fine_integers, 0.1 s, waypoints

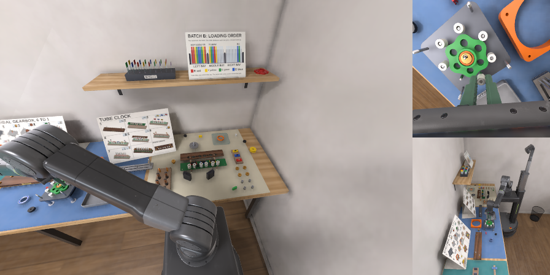R 384 628 100, 0 0 -100, 86 -51 0, 14. Base. Head -9 41. Camera -86 -9 723, 74 -11 -66, -15 -99 0
38369,62819,9998,-27314,-15505,13,1398,0,0,0,-1492,7221

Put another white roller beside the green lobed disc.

38342,62791,9573,-27316,-15507,13,19,-3,-60,-1,-1455,7221
